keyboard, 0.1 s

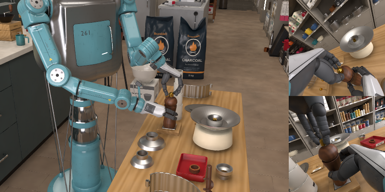R 125 628 1333, 65 49 57, 67 -2 -74, 38, tips 15 20 125, 21 72 125, 4 74 125. L 127 531 1335, 0 100 0, -96 0 -26, 25, tips 15 -26 124, 24 -66 125, 6 -67 125. Base. Camera 1490, 1 38 92, 100 -2 0

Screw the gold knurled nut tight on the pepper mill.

R> x15 L> x5 thumb 0 -4 0 index 0 3 0 middle 0 3 0
